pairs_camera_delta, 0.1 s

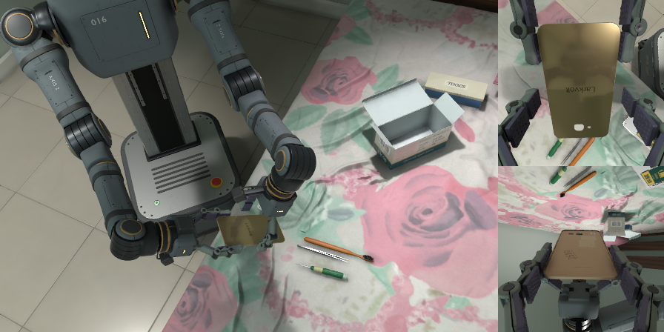R -41 146 1068, 88 0 48, -32 -75 58, 79. L 8 141 1090, -36 65 67, -32 -76 57, 98. Camera 1204, -11 -57 -82

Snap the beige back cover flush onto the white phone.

R: position x=+0 y=+0 z=+0 rotation rx=+0.8 ry=+0.0 rz=+0.5 grip=-5 | L: position x=+0 y=+0 z=+0
